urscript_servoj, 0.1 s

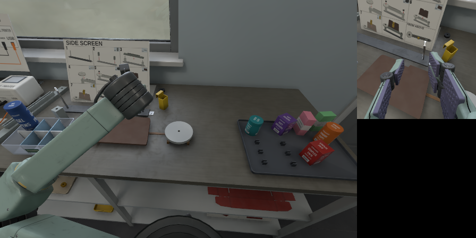R joints -82 80 57 141 123 98 -61, 674 158 190, 77 26 -58, 32 -95 0, 44. Torso joints 555. Base. Head 0 44. Camera 238 0 508, 72 0 -69, 0 -100 0
servoj([-1.4307, 1.3986, 0.9880, 2.4563, 2.1544, 1.7191, -1.0624])
rq_move(162)
set_torso([0.555])
set_base([0.000, 0.000, 0.0000])
set_head([0.0008, 0.7664])

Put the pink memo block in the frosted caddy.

servoj([-1.3415, 1.5025, 1.0252, 2.4915, 2.1066, 1.7209, -1.2164])
set_base([0.000, 0.000, -0.0001])
